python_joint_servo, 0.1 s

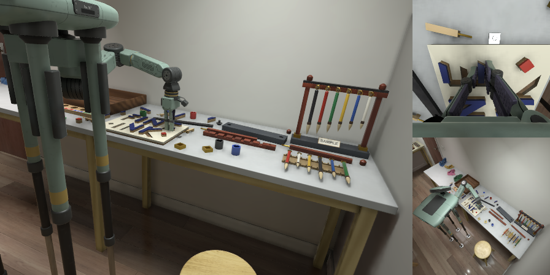R joints -9 106 90 127 77 80 -12, 440 -316 836, 0 -1 -100, -96 26 0, 16. Torso joints 616. Base. Camera -710 -598 1243, 93 8 -36, 12 -99 8
arm.servo_j([-0.151, 1.855, 1.573, 2.221, 1.349, 1.395, -0.213])
arm.gripper.move(0.016)
torso.move(0.616)
base.move(0.000, 0.000, 0.000)

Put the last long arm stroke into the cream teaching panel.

arm.servo_j([-0.151, 1.854, 1.573, 2.221, 1.350, 1.394, -0.212])
arm.gripper.move(0.028)
